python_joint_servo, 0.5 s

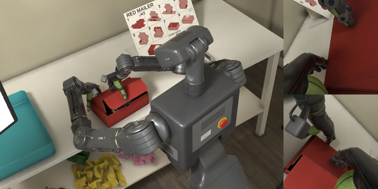R joints 65 6 -62 99 36 -110 71, 472 34 160, -15 0 -99, 99 -4 -15, 84, tips 15 -2 125, 21 96 125, 4 97 126, -13 97 121, -27 96 107. L joints 56 19 -43 63 69 -72 -40, 603 100 59, 0 0 -100, -44 90 0, 96, tips 15 9 124, 21 -103 125, 4 -104 125, -13 -104 122, -27 -99 105. Torso joints 415. Base. Camera -654 700 1391, 59 -41 -69, -64 -76 -9
right.servo_j([1.136, 0.112, -1.084, 1.721, 0.634, -1.914, 1.231])
right.gripper.move(0.084)
right.move_thumb(0.015, -0.002, 0.125)
right.move_index(0.021, 0.096, 0.125)
right.move_middle(0.004, 0.097, 0.126)
right.move_ring(-0.013, 0.097, 0.121)
right.move_little(-0.027, 0.096, 0.107)
left.servo_j([0.973, 0.340, -0.745, 1.102, 1.202, -1.252, -0.704])
left.gripper.move(0.096)
left.move_thumb(0.015, 0.009, 0.124)
left.move_index(0.021, -0.103, 0.125)
left.move_middle(0.004, -0.104, 0.125)
left.move_ring(-0.013, -0.104, 0.122)
left.move_little(-0.027, -0.099, 0.105)
torso.move(0.415)
base.move(0.000, 0.000, 0.000)

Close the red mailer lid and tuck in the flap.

right.servo_j([1.151, 0.123, -1.119, 1.721, 0.641, -1.884, 1.265])
right.gripper.move(0.070)
right.move_thumb(0.016, 0.009, 0.126)
right.move_index(0.020, 0.089, 0.126)
right.move_middle(0.004, 0.091, 0.126)
right.move_ring(-0.013, 0.093, 0.121)
right.move_little(-0.027, 0.094, 0.108)
left.servo_j([0.964, 0.351, -0.745, 1.132, 1.199, -1.256, -0.689])
left.move_middle(0.004, -0.103, 0.125)
left.move_ring(-0.013, -0.103, 0.121)
left.move_little(-0.028, -0.102, 0.104)
